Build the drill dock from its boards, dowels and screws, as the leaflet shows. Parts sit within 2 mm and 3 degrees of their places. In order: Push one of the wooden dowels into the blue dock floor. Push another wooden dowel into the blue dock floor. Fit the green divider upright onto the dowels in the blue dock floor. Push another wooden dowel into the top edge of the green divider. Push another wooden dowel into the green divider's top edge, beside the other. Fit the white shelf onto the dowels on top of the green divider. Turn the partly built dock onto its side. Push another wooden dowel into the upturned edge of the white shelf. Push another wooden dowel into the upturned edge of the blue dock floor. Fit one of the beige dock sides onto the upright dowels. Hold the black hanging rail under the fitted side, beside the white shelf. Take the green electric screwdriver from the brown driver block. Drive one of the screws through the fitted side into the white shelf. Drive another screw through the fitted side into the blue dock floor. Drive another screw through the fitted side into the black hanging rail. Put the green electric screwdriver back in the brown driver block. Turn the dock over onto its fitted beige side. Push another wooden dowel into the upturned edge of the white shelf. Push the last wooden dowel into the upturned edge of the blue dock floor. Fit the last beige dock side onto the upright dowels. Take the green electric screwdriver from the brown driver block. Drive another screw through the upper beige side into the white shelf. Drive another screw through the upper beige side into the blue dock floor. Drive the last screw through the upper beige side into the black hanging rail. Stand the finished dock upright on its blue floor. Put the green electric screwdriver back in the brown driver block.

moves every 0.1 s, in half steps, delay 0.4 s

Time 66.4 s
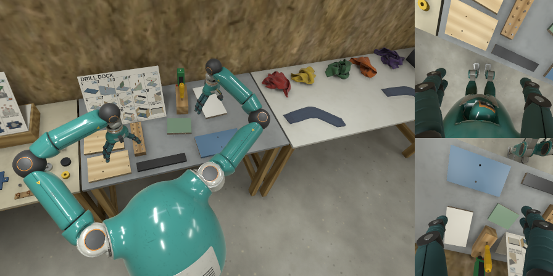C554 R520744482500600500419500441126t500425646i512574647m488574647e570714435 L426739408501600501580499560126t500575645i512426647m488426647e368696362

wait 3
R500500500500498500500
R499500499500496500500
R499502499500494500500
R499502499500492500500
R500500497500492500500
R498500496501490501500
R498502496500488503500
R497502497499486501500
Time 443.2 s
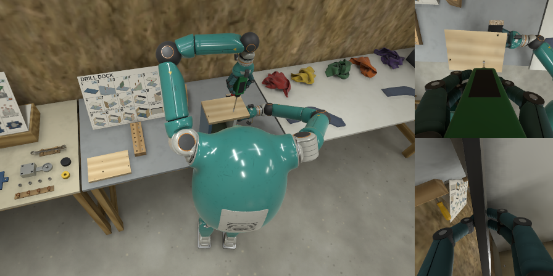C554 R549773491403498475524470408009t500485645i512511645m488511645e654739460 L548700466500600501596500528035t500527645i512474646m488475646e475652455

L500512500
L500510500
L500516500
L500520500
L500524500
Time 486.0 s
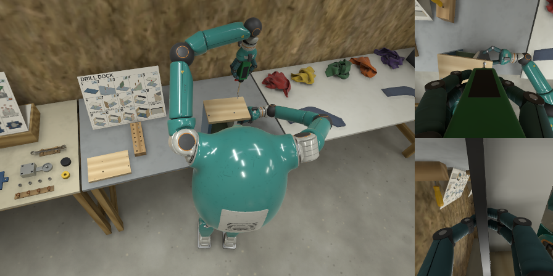C554 R553773490403496476524503403009t500486645i512511645m488512645e657742456 L553700491500600500596500528035t500526644i512474646m488475646e486656460

R500500497
R500498497
hold
hold
hold
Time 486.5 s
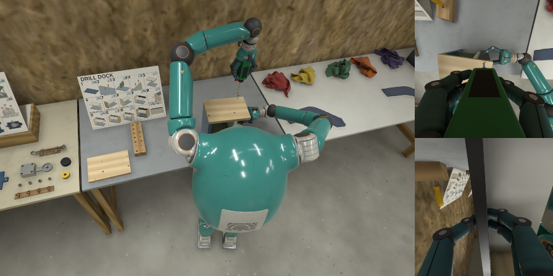C554 R553773490403496476524503403009t500486645i512511645m488512645e657742456 L553700491500600500596500528035t500526644i512474646m488475646e486656460

hold
hold
hold
R500496500
R500494500
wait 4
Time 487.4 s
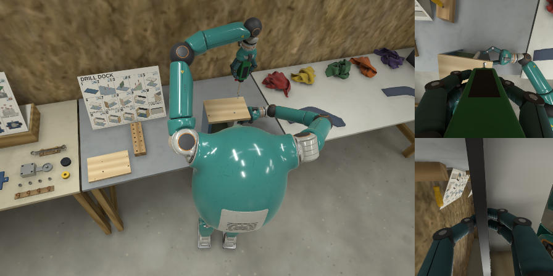C554 R553773490403497476524503403009t500486645i512511645m488512645e657742455 L553700491500600500596500528035t500526644i512474646m488475646e486656460

hold
hold
R500496497500502500500
hold
R501498499497502500500
R501498496497502500500
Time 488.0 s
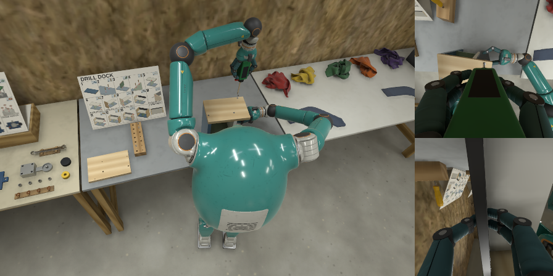C554 R553773490403497476524503403009t500486645i512511645m488512645e657741455 L553700491500600501596500528035t500526644i512474646m488475646e486656460

R501498496497502500500
R500498497497504500500
hold
R501498496497502500500
R501498496497502500500
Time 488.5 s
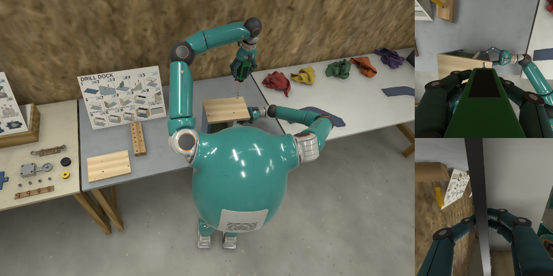C554 R553773489403497477523502403009t500486645i512511645m488512645e658741455 L553700491500600501596500528035t500526644i512474646m488475646e486656460

hold
R501498499499502499500
R500498497499504499500
hold
R500496497
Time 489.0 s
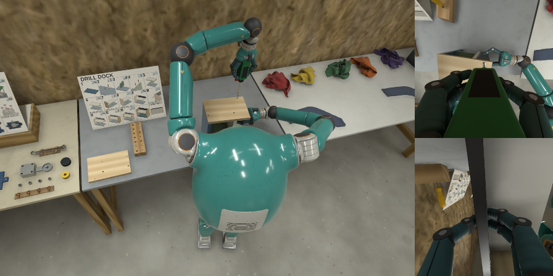C554 R554773489402497480520500402009t500486645i512511645m488512645e660741454 L553700491500600500596500528035t500526644i512474646m488475646e486656460

R501498499499500501500
hold
hold
hold
hold
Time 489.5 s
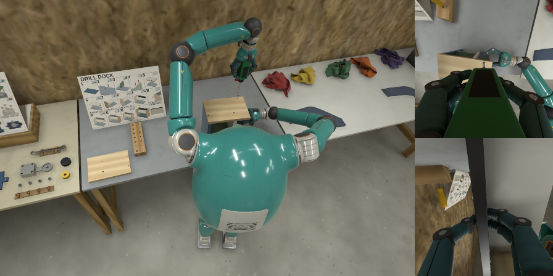C554 R554773488402497482518499402009t500486645i512511645m488512645e661741453 L553700491500600500596500528035t500526644i512474646m488475646e486656460

hold
R501498499
R503500500
hold
R500500500
R500500500
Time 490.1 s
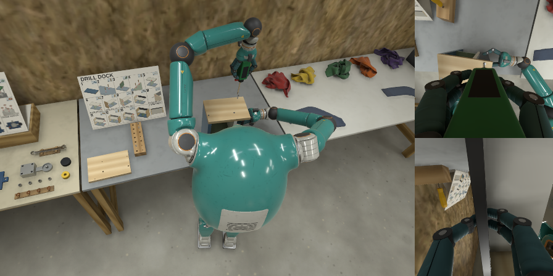C554 R554773488402497482518498402009t500486645i512511645m488512645e660741453 L553700491500600500596500528035t500526644i512474646m488475646e486656460

R503502500
hold
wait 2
R503502500
hold
hold
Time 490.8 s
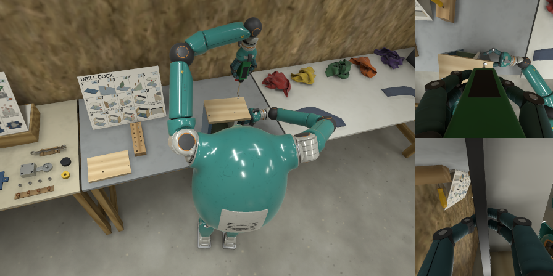C554 R554773488402497482519498402009t500486645i512511645m488512645e660742452 L553700491500600500596500528035t500526644i512474646m488475646e486656460

hold
hold
R503500500
R504500501
hold
